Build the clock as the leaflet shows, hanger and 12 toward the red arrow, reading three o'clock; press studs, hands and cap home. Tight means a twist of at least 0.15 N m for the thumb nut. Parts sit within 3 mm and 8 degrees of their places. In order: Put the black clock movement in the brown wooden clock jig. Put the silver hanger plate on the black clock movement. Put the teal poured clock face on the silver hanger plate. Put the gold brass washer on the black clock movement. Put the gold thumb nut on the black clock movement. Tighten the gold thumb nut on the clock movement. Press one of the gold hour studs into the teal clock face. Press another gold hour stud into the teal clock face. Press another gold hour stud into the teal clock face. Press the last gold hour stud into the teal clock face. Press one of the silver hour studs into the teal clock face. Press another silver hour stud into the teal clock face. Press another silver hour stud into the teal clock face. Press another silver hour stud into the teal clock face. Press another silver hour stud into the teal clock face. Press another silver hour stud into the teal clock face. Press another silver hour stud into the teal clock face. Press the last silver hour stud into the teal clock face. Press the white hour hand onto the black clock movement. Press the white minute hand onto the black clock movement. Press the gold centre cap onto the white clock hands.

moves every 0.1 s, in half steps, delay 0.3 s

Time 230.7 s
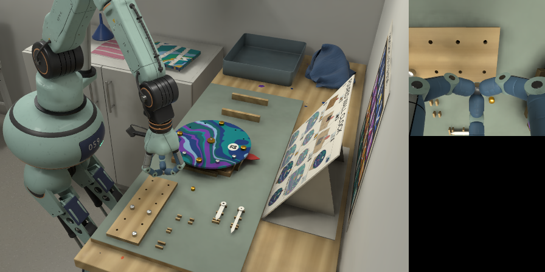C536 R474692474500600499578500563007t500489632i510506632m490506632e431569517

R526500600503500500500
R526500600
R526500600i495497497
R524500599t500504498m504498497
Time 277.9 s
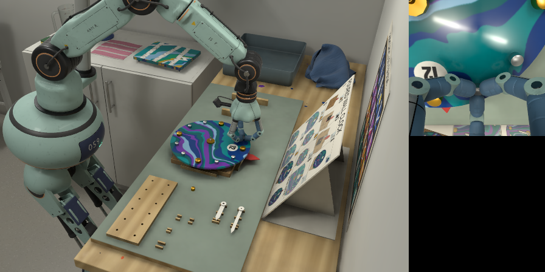C536 R532698519500600500578500563006t500489632i510506632m490506632e461588534

Rt500498499
hold
Rt500498500m499501500
Rt500498501
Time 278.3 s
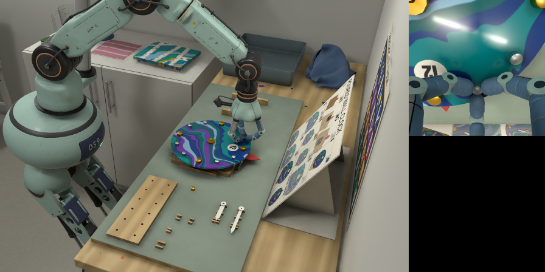C536 R533697519500600500578500563013t500486631i513508632m487507632e461588534

R500498500t500496501i502501500m497501500
R500488500t500497501
R497480494500502500500
R493482476500508500500
R488490455500516500500i501500500
R482494435500518500500
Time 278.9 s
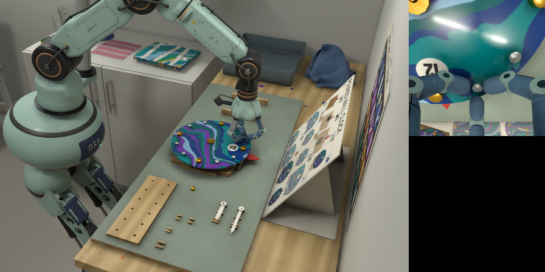C536 R532695518500600500578500562019t500482632i515509632m485509632e460587534

R478496423500518500500
R475498411500520500500
R473500407500520500500
R473502404500520500500
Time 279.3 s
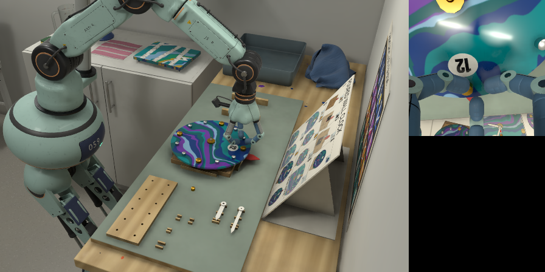C536 R529693505500600500585500552020t500482633i515509633m484509632e457586529

R474500403500518500500
R473500404499518501500
R472502403499520501500
R473502410500518500500
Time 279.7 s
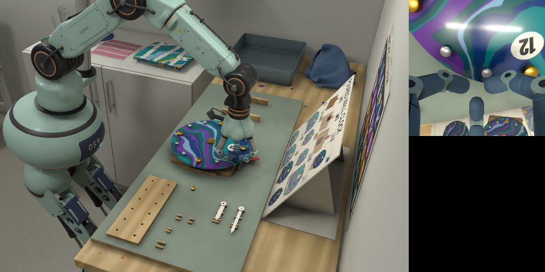C536 R523693485500600500592500539020t500482633i516509633m484509632e455588519

R475504414500518500500
R481504428499520499500
R484508442499518499500
R489512459500512500500
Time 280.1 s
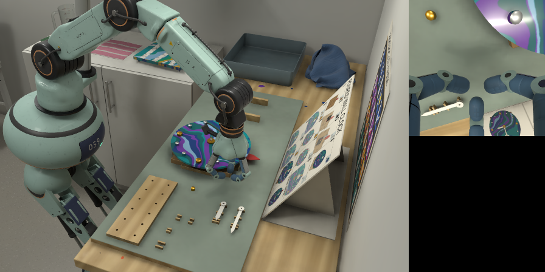C536 R518694467500600501596500527020t500482633i516509633m484509632e454591512

R493514473
R496510487
R499504496
hold
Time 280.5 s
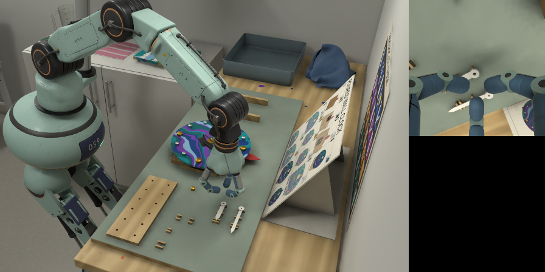C536 R514696455500600501599500516020t500482633i516509633m484509632e453597504

hold
R501512501
R503524503499502501500
R503532503
R501536501
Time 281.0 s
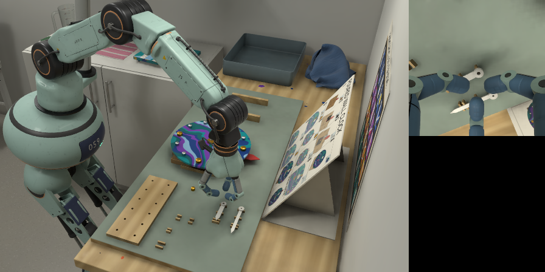C536 R514696454500600501599500516020t500482633i516509633m484509632e453597504

R499532501
R500522500
R500510500
hold
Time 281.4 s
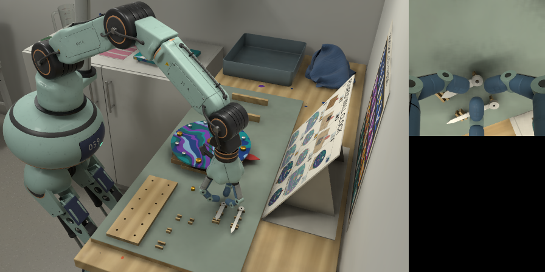C536 R514704455499600500599501515020t500482633i516509633m484509632e455601503

hold
Rt500505500i496497500m504498500
hold
Rt500505500i496497500m504498500
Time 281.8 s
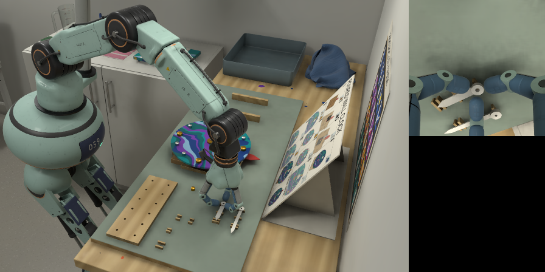C536 R514706455500600500599500515020t500482633i516509633m484509632e455602503

Rt500504500i495498500m504498500
Rt500504500i495498500m504498500
Rt500504500i499500500m500501500
Rt500501499i497499498m502499498
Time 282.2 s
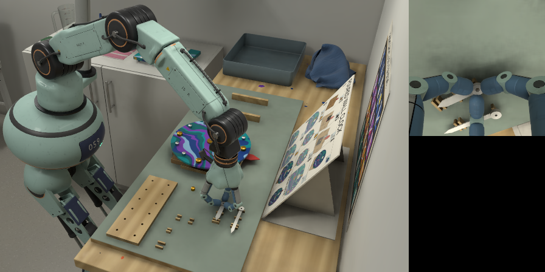C536 R514706455500600500599500515010t500488633i511506633m488507632e455602503

Rt500503497i494497496m505497496
Ri494496495m506496496
Rt500503497
Rt500504497i493496495m508496495
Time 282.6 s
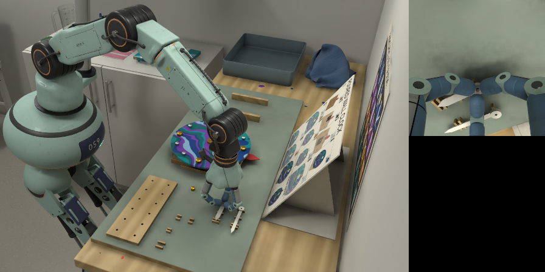C536 R514706455500600500599500515009t500489633i511506633m488507633e455601503

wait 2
R500492500i492496495
R500480500t500505496i492496494
R500464503
R500454508m509496494
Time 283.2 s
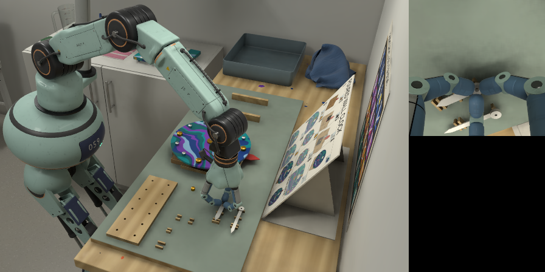C536 R514706455500600500599500515009t500488633i511506633m488506633e455601503

R498446525
R494444544t500506496i491495494
R490456571
R487472591
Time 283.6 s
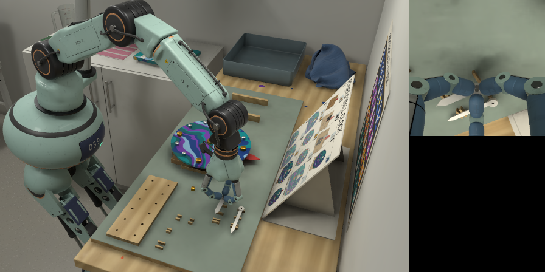C536 R514697456500600500599500515009t500488632i511506633m488506633e453595506

R486486603500498500500i490495493m510495493
R487496605
R486500603
R486502603
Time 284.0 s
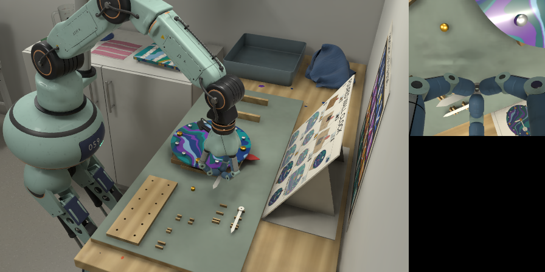C536 R512689470500600500599500515009t500488632i511506633m488506633e449585514

R487500599
R489500592
R490502579
R491504564
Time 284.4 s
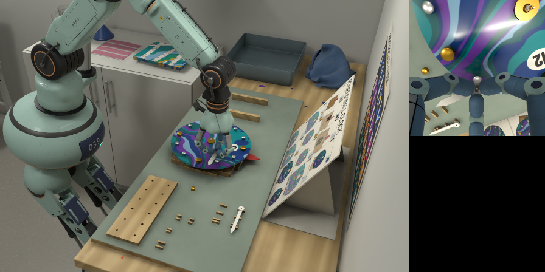C536 R509689493500600499599500516009t500488632i511506633m488506633e446576525

R494506547
R496508533
R497506517
R500502506
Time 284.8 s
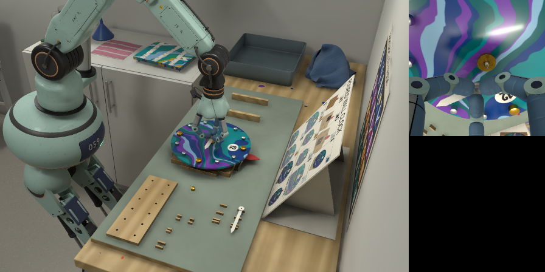C536 R507689511500600499599500516009t500488632i511506633m488506633e443571533

hold
hold
R500502500500498500500
R500506500500496500500
